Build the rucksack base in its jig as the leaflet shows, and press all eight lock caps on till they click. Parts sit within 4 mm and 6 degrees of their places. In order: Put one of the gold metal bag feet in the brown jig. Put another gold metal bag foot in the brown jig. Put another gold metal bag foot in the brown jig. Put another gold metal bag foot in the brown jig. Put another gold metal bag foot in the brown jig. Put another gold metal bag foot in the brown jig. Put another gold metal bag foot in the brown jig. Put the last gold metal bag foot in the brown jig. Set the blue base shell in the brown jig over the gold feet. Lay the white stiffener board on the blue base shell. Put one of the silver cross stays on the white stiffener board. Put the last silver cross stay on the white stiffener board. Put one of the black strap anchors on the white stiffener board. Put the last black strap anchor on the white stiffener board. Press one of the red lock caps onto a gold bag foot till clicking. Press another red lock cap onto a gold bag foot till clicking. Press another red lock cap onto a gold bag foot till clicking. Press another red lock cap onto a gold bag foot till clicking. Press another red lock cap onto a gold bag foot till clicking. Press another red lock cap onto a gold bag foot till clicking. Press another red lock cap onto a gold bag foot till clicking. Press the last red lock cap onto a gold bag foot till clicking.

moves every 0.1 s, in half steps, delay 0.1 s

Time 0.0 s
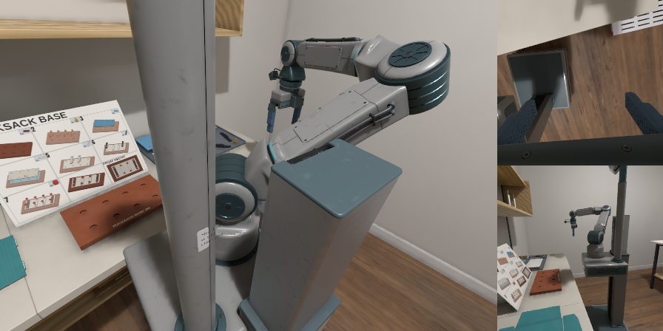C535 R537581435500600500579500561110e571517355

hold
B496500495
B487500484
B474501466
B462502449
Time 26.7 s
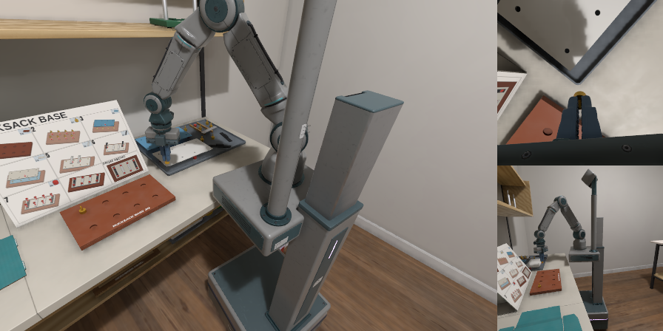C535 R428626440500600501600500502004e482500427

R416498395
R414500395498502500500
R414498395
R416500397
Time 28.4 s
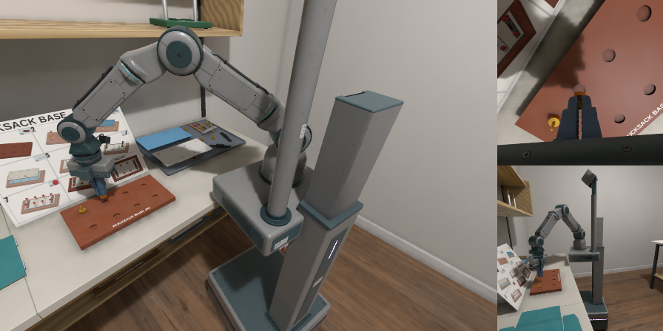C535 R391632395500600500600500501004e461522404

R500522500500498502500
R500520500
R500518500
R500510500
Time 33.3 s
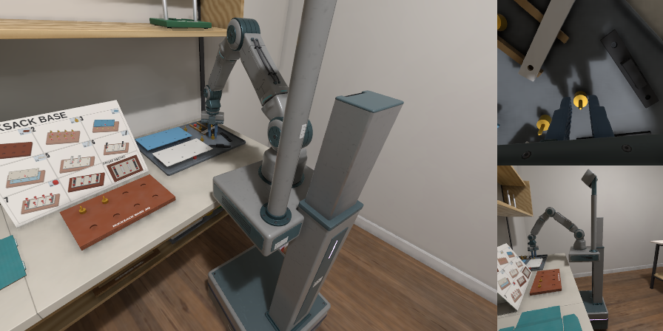C535 R464641528500600500600500502021e497517479

hold
hold
hold
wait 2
R500474500
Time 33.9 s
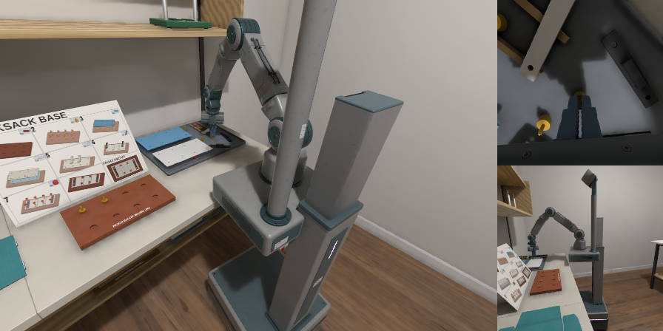C535 R464641528500600500600500502003e497517479

R498448494
R484432467
R467436433
R449458404
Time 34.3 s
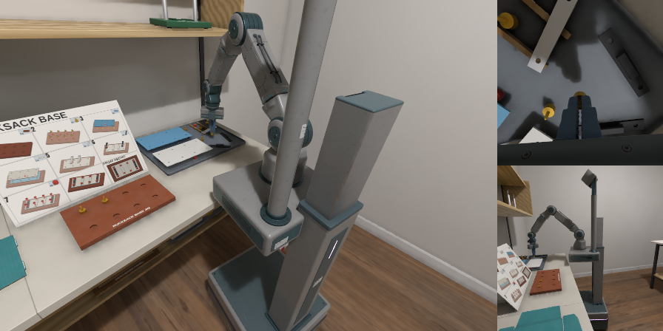C535 R463633525499600500600501502003e498511474

R443482385
R439498379
R439498377
R439498377
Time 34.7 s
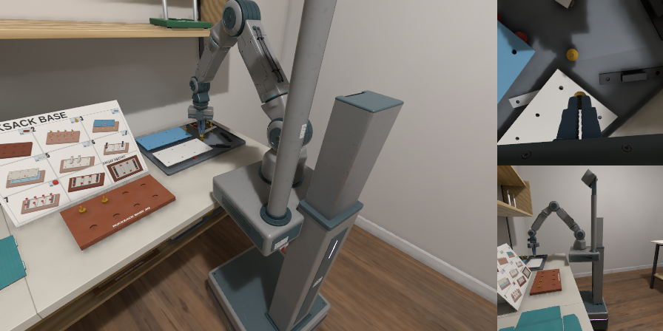C535 R452627503500600501600500502003e494504461

R439498377
R437498379498500500500e472494446
R439498379e472496446
R439498379e472500444
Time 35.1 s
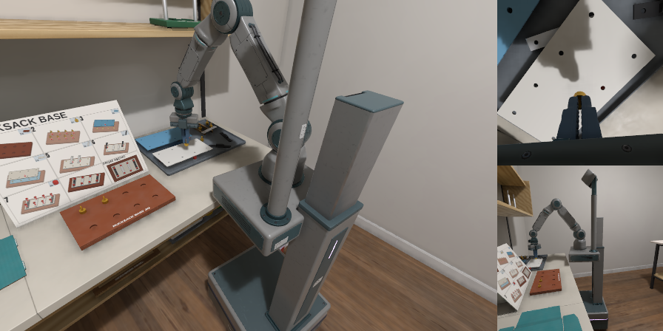C535 R439627478500600500600500502003e488502448

R437498377
R437498377
R439496379
R439498379
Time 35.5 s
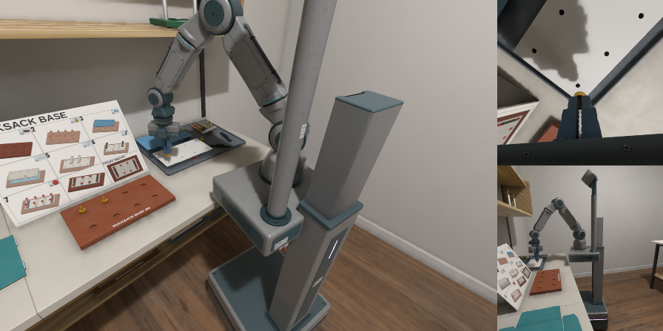C535 R425626453500600500600500502003e481502435

R439498379
R437498377
R439498379
R444502389500502500500
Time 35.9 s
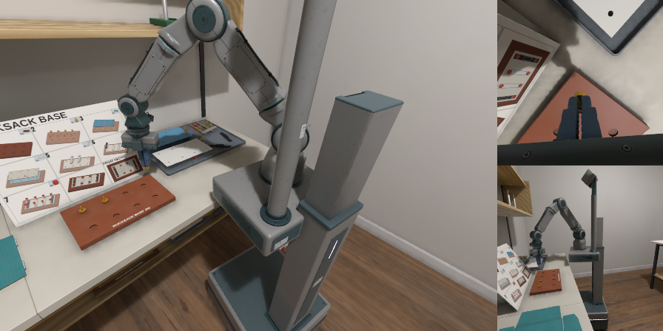C535 R412626428500600500600500502003e475506422

R453510408
R471524440
R484534469
R495526490
